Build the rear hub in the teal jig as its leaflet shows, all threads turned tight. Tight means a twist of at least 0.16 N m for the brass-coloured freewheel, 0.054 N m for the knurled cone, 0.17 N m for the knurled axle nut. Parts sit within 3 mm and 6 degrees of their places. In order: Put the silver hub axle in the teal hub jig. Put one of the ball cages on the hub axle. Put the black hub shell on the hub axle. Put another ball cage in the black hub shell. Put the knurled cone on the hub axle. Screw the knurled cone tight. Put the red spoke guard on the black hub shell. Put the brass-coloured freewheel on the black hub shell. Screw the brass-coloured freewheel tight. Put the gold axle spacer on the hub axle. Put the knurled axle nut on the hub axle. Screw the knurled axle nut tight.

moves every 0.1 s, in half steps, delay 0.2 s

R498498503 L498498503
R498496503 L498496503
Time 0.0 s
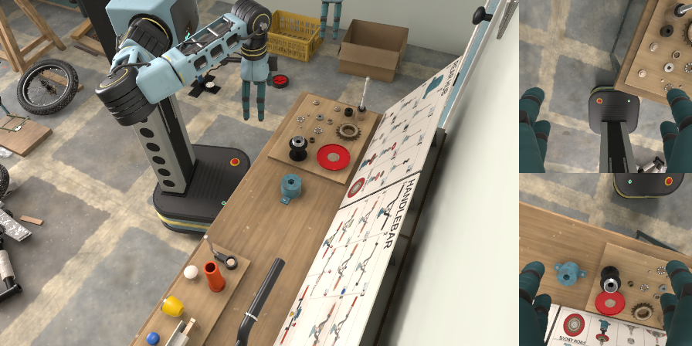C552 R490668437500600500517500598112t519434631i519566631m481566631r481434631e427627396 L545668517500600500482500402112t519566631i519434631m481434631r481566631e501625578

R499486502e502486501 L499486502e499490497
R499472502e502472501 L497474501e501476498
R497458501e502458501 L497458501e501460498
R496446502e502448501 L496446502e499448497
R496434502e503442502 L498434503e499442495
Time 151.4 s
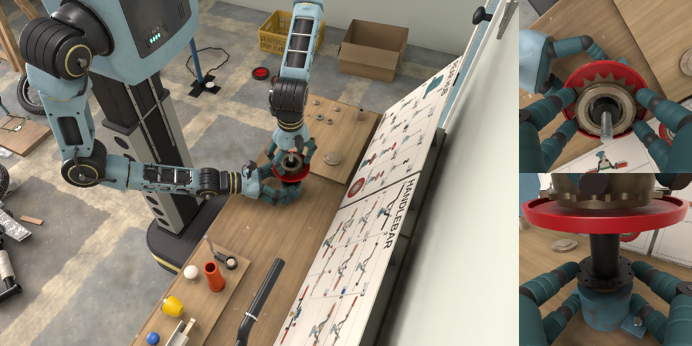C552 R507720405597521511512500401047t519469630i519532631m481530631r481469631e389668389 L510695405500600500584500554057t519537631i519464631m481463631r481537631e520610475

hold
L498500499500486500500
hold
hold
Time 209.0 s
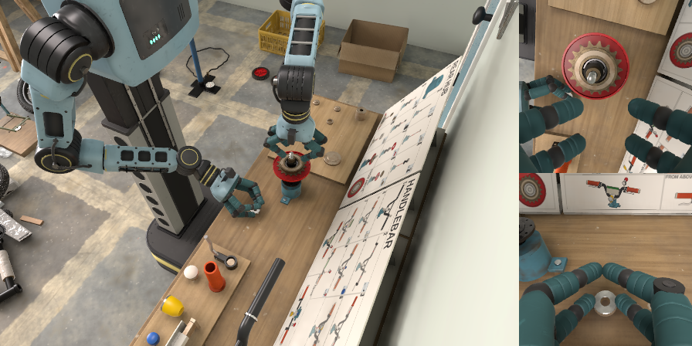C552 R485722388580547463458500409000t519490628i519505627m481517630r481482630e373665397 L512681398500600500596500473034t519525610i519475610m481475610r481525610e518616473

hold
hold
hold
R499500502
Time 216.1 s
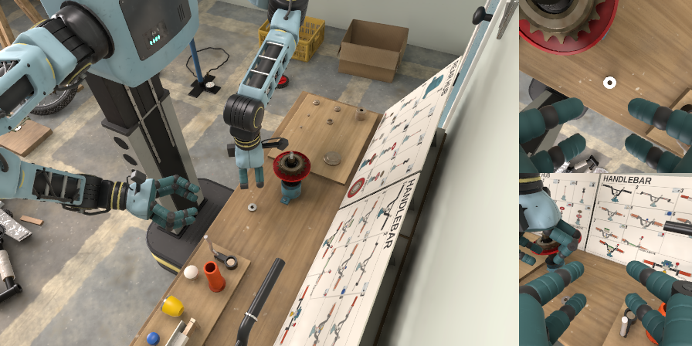C552 R453677363595531503503500400039t519472631i519528631m481528631r481472631e392590334 L485695394500600500506500400034t519525610i519475610m481475610r481525610e510622463

L485582510497600501500
L492586509497588501500
L496576507497564501500
L499562506498538499500
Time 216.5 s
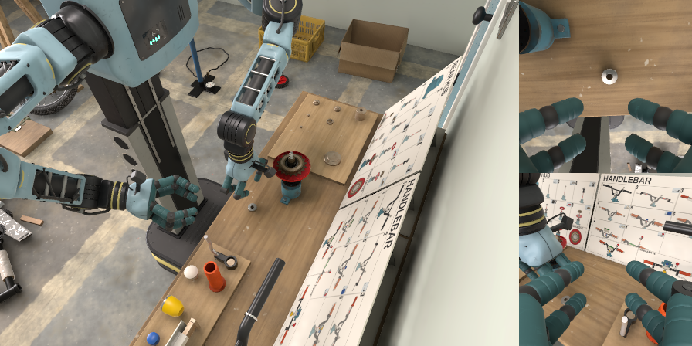C552 R453677363595531503503500400039t519472631i519528631m481528631r481472631e392590334 L480709395500600501441501419034t519525610i519475610m481475610r481525610e506627461

L500538504498518499500
hold
hold
hold
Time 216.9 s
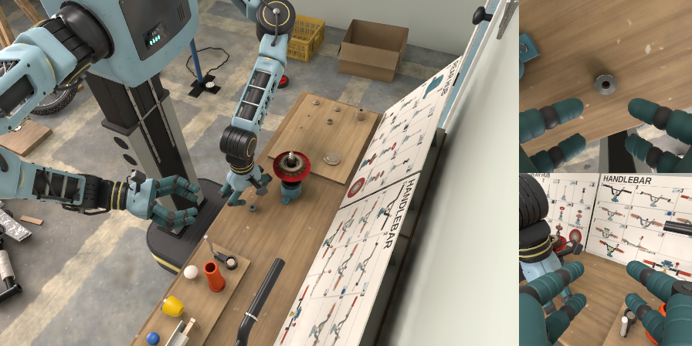C552 R453677363595531503503500400039t519472631i519528631m481528631r481472631e392590334 L479720395500600500420500439034t519525610i519475610m481475610r481525610e502631460

hold
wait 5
L501510505500514500500
L503520507500530500500
L505532508500544500500
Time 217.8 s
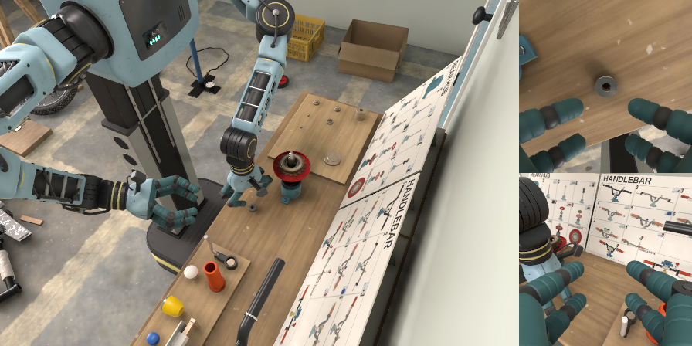C552 R453677363595531503503500400039t519472631i519528631m481528631r481472631e392590334 L479721395500600500420500440034t519525610i519475610m481475610r481525610e502632460

L506536506499548502500
L504538505499538502500
L501536503
L501524503
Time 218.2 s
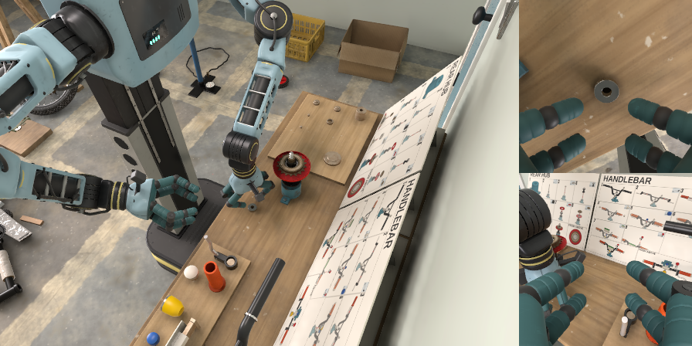C552 R453677363595531503503500400039t519472631i519528631m481528631r481472631e392590334 L480726396500600500409500458034t519525610i519475610m481475610r481525610e501634460

hold
L499504502
hold
hold
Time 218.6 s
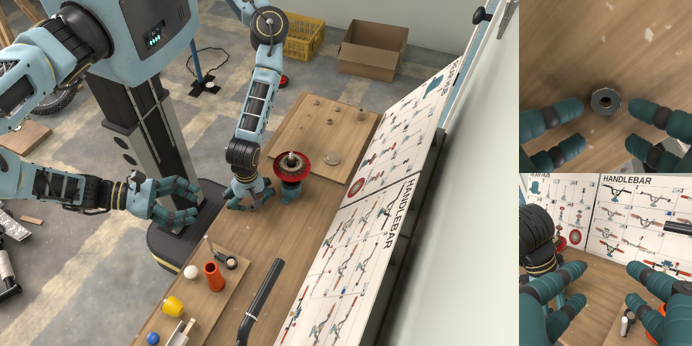C552 R453677363595531503503500400039t519472631i519528631m481528631r481472631e392590334 L480731396499600500406499466034t519525610i519475610m481475610r481525610e498636460

hold
Lt500489499i500511499m500511499r500489499
hold
Lt500489500i500511500m500511500r500488500
Lt500499499i500503498m500503498r500497498
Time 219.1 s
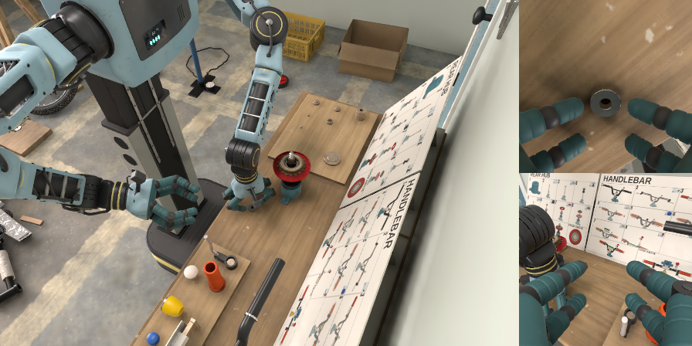C552 R453677363595531503503500400039t519472631i519528631m481528631r481472631e392590334 L480731396499600500406499466030t519523609i519477610m481477609r481524610e498636460

Lt500500498i500503497m500502498r500498498
Lt500500498
L499498502t500496499i500505498m500504499r500496499
L498492503i500505499m500504499r500496499
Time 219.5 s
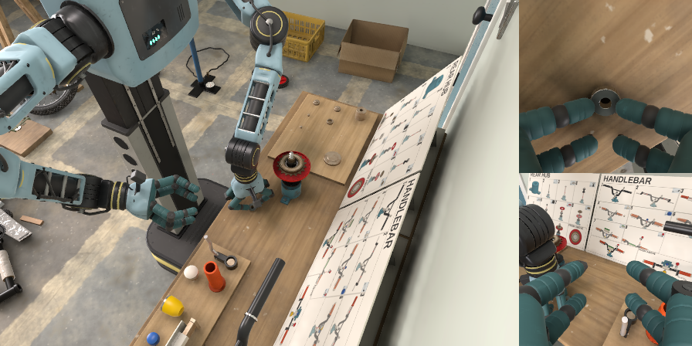C552 R453677363595531503503500400039t519472631i519528631m481528631r481472631e392590334 L480731396499600500406499466015t519516608i519484608m481486608r481514608e498636460

L498482503t500496499i500506498r500496498
L497470501t500496498i500507497m500503499
L496454500t500495497i500508495m500503498r500497498
L494442499t500494497i500509495m500503498
